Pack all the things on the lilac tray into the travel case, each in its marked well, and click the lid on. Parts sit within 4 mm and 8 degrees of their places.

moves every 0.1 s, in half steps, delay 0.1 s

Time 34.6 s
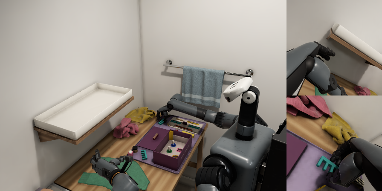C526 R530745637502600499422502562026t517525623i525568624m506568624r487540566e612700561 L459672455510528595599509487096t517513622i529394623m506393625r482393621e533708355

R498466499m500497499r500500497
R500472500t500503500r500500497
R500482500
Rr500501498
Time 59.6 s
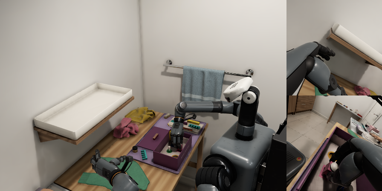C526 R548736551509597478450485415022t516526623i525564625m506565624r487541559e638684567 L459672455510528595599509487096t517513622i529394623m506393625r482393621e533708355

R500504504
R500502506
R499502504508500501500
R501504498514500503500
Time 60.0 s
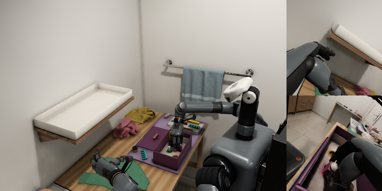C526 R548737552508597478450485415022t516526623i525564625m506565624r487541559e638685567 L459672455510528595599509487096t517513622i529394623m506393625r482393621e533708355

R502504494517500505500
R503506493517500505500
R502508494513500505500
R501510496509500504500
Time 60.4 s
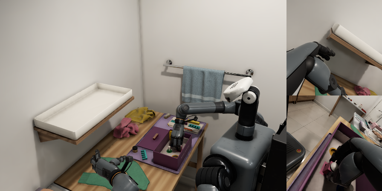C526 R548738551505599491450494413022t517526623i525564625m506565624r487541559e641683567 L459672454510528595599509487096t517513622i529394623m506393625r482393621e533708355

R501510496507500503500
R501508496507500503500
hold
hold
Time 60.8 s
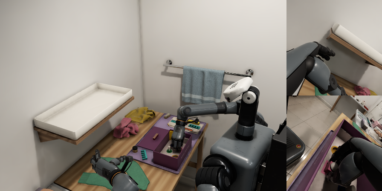C526 R548740550503600497450498413022t517526623i525564625m506565624r487541559e643683566 L459672455510528595599509487096t517513622i529394623m506393625r482393621e533708355

hold
Rt501503500i500498500m500499500
Rt500499500i500499500m500499500
Ri500501500m500501500
Rt500499500i500502500m500502500
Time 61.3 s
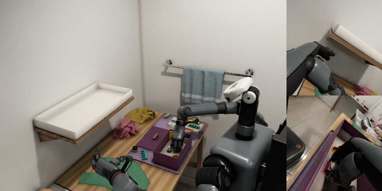C526 R548740550503600497450498413024t517525624i525565625m506565625r487541559e643683566 L459672455510528595599509487096t517513622i529394623m506393625r482393621e533708355

Rt500498500i500503500m500503500
Rt500497500i500503500m500503500
Rt500496500i501507499m500504500r500499503
Rt500498500i501505499m500504500r500499505
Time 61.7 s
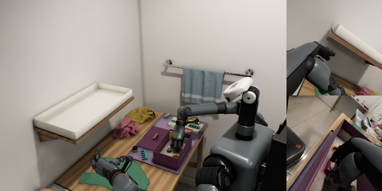C526 R548740550503600497450498413029t516523624i525568625m506569624r487541559e643683566 L459672455510528595599509487096t517513622i529394623m506393625r482393621e533708355

Rr500499506
Rr500500505
R500486500502500501500t500505500i500496500m500496500r500500504
R502464501505504504500r500500502
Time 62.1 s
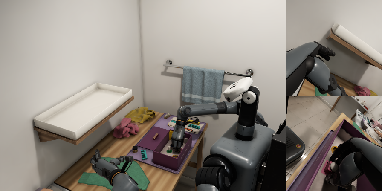C526 R548740550503600497450498413034t516521624i526572624m506572625r487540565e643683566 L459672455510528595599509487096t517513622i529394623m506393625r482393621e533708355

R504438512510506508500i500496500e523458501
R508420529512510513500t501504500i500499500
R512418550515512517500t500501500i500499500
R517430569515512517500t500502500i500499500m500498500
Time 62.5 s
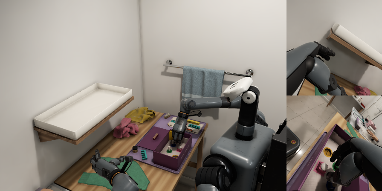C526 R549726555495600505445501416025t517527624i525568624m506568624r487540567e648675566 L459672455510528595599509487096t517513622i529394623m506393625r482393621e534708355

R519448587515512517500t500499500m500499500
R519468598515512517500m500501500
R519488602514510519500m500501500
R517508602514510519500e519486490
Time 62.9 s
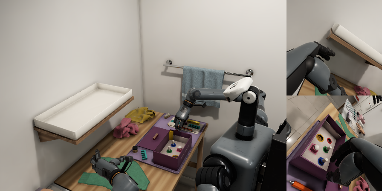C526 R553716575483597517438503422024t517526624i525567624m506567624r487540567e657666563 L459672455510528595599509486096t517513622i529394623m506393625r482393621e533708355

R513530596514512519500
R508552583514512519500
R502558561513510516500
R499550536508506512500
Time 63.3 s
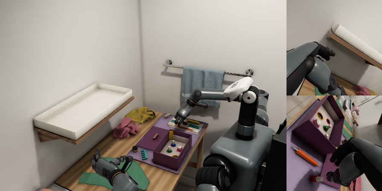C526 R555724595472592529431501427025t517526624i525567624m506568625r487540567e660666561 L459672455510528595599509487096t517513622i529394623m506393625r482393621e534708355

R497534514506504507500
hold
hold
R500500500
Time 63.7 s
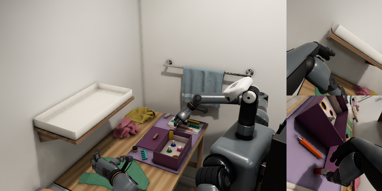C526 R554729598469589533430501429025t517526624i525567624m506568625r487540567e661670561 L459672455510528595599509487096t517513622i529394623m506393625r482393621e534708355

hold
hold
R501500498
R500502500
R493518506
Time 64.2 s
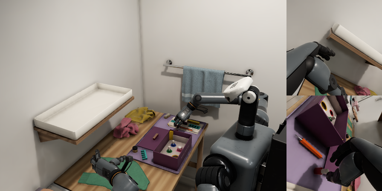C526 R555729598469589533430501429025t517526624i525567624m506568625r487540567e661670561 L459672455510528595599509487096t517513622i529394623m506393625r482393621e534708355

R487536510499500502500
R485542511
R487536512
R493520508
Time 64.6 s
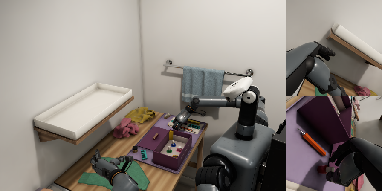C526 R552737600468589532430500429025t517526624i525567624m506568625r487540567e658675562 L459672455510528595599509487096t517513622i529394623m506393625r482393621e534708355

hold
hold
Rt500503500i500498500m500497500
Rt500505500i500496500m500495500
Rm500495500
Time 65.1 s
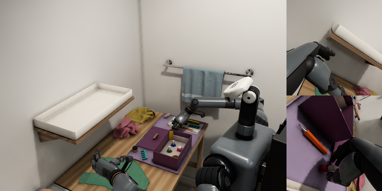C526 R552738601468589532430501429024t517526624i525567624m506567625r487540567e657677562 L459672455510528595599509487096t517513622i529394623m506393625r482393621e534708355

Rt500504500i500496500m500495500
Rt500504500i500496500m500495500
Rt500504500i500496500m500495500
Rt500504500i500496500m500495500
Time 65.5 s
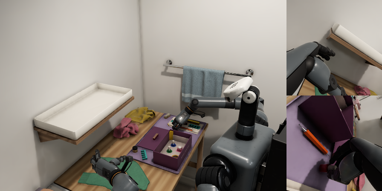C526 R552738601468589532430501429013t517532624i525562625m506561625r487540567e657677562 L459672455510528595599509487096t517513622i529394623m506393625r482393621e534708355

Rt500504500i500495500m500495500
Rt500499500i500495500m500499500
Rt500503499i500499500m500499499
Rt501508498i500499499m500497498r500500498
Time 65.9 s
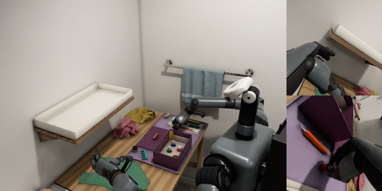C526 R552738601468589532430501429008t517533624i525558625m506557625r487540567e657677562 L459672455510528595599509487096t517513622i529394623m506393625r482393621e534708355

Rr500500497
R500498500t501509498i500497499m500496499
R500484500t501507498r500500497
R500470500r500500497
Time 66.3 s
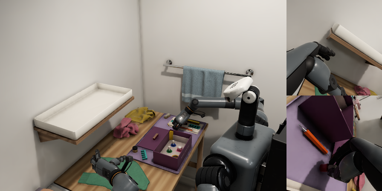C526 R552738601468589532430501429007t517535624i525559625m506557625r487540564e657677562 L459672455510528595599509487096t517513622i529394623m506393625r482393621e534708355

R501466498m500496498
R501472498r500500497
R500484500
hold
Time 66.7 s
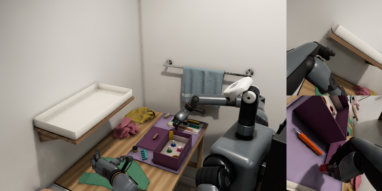C526 R552732601468589533430501429006t517535624i525559625m506557625r487540561e657674562 L459672455510528595599509487096t517513622i529394623m506393625r482393621e534708355

Rt500507498r500501498
R500500500
R500496500498498499500
R499476497498494499500
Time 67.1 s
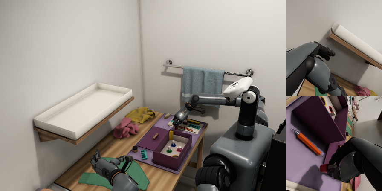C526 R552731601468589532430501429006t517535624i525559625m506557625r487541558e657674562 L459672455510528595599509487096t517513622i529394623m506393625r482393621e534708355

R495452491497490497500e491484505
R488434471494484493500e484482509
R479428451491478494500e478486511
R470438430491474494500e471496512
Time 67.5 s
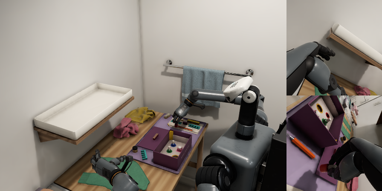C526 R550722598468591527435500424006t517535624i525559625m506557625r487541558e655672563 L459672455510528595599509487096t517513622i529394623m506393625r482393621e534708355

R466452418490472494500e464502514
R462468412490474494500e467506513
R462480407491474496500e461514512
R461490405490472498500e461520510
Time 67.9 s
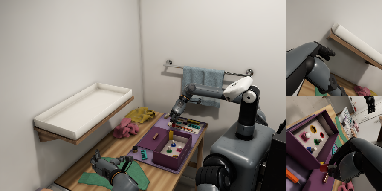C526 R543711581468593514451497413006t517535624i525559625m506557625r487541558e649671566 L459672455510528595599509487096t517513622i529394623m506393625r482393621e534708355

R461500405490472498500e455522510
R460512406490474498500e451528509
R461522409491474501500e448532505
R462534412491472501500e445536502
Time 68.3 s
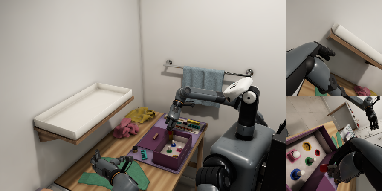C526 R534711559468595501470491405006t517535624i525559625m506557625r487541558e639676568 L459672455510528595599509487096t517513622i529394623m506393625r482393621e533708355

R466546418490474503500e447538498
R473562433490476503500
R479572451492476503500
R488564471494480504500
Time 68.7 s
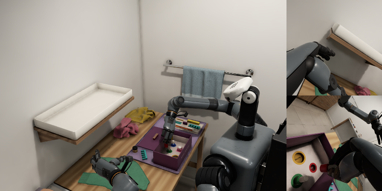C526 R526721541467594488490484402006t517535624i525559625m506557625r487541558e628685568 L459672455510528595599509487096t517513622i529394623m506393625r482393621e534708355

R496546488495488502500
R501524496
hold
hold
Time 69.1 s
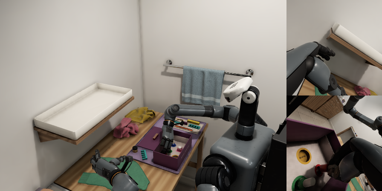C526 R525732537468593481500480402006t517535624i525559625m506557625r487541558e623691566 L459672455510528595599509487096t517513622i529394623m506393625r482393621e533708355

hold
R497504501498500499500
R497510503496498499500
R497514501
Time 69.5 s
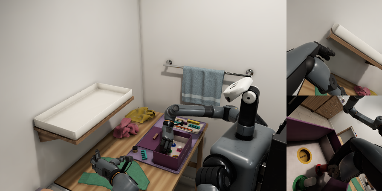C526 R524733537468593480500479402006t517535624i525559625m506557625r487541558e623691566 L459672455510528595599509487096t517513622i529394623m506393625r482393621e533708355

R497512501
R499506504
R500502504t500506498i500495498m500497499r500501500
R500500500507500503500
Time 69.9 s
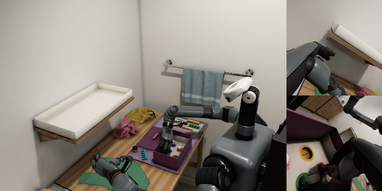C526 R524735538469593479501478402006t517535624i525559625m506557625r487541558e622693565 L459672455510528595599509487096t517513622i529394623m506393625r482393621e533708355

R502502494517500505500
R504502491521502506500
R504504491519500506500
R503506493516500504500
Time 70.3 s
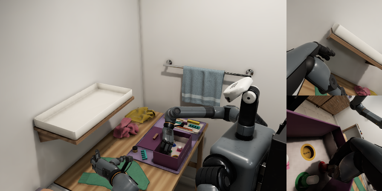C526 R524735537465593490501490400006t516535624i525558624m506556625r487542558e624691566 L459672455510528595599509487096t517513622i529394623m506393625r482393621e533708355

R500508494511500504500
R502508494509500504500
R502506494507500503500
hold
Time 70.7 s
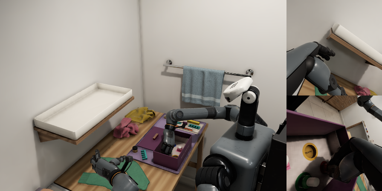C526 R524737536463593498501499400006t516535624i525558624m506557625r487542558e626691566 L459672455510528595599509487096t517513622i529394623m506393625r482393621e533708355

hold
hold
Rt501504499i500498499m500498499
Rt501500500i500499500m500499500
R500500500t500499500i500501500m500501500
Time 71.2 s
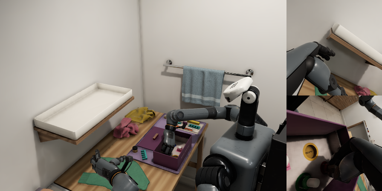C526 R525737535462593499501500400007t517534624i525558624m506557625r487542558e626691566 L459672455510528595599509487096t517513622i529394623m506393625r482393621e533708355

Rt500498500i500502500m500502500
Rt499498500i500503500m500503500
Rt500497500i500503500m500504500
Rt500495500i501506500m500508500r500499503
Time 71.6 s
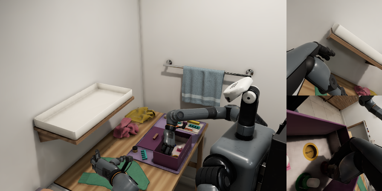C526 R525737535462593499501500400011t516532624i525561624m506559625r487542558e626691566 L459672455510528595599509487096t517513622i529394623m506393625r482393621e533708355

Ri500504500r500499505
Ri500503500r500499505
Ri500501500r500499505
R500490500501504498500t500496500i500504500m500504500r500499504
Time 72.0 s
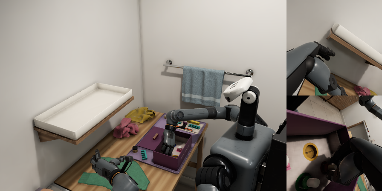C526 R525737535462593499501500400021t517528624i525565624m506566625r487541563e626691566 L459672455510528595599509487096t517513622i529394623m506393625r482393621e533708355

R500470500501510498500t500491500i501510500m500509500e506480507
R495448502501518498500t500490500i501510500m500510500e507470509
R486430503501526498500r500500501
R475420507502530501500
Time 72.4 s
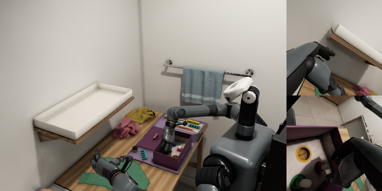C526 R524729536464593504491500400039t517519624i526575624m506575625r487540566e627687567 L459672455510528595599509487096t517513622i529394623m506393625r482393621e533708355

R462420513499532504500
R449430520496534505500
R436442526492534503500
R428460529491532501500
